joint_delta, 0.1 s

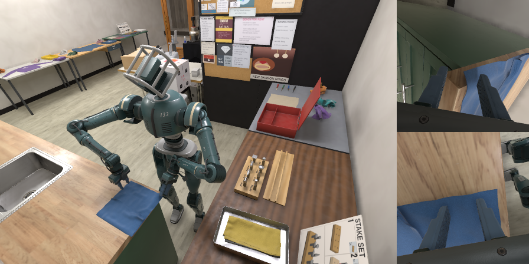R joints 85 45 -112 120 74 -70 -3, 355 -162 90, 0 0 -100, -99 13 0, 38. L joints 66 33 -126 134 -5 -83 24, 319 81 62, 66 -21 -72, 72 -10 69, 44. Torso joints 506. Base. Camera 847 563 1005, -73 -32 -61, -35 93 -7

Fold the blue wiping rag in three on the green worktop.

R492501495517484500520500 L502499504488505513498500
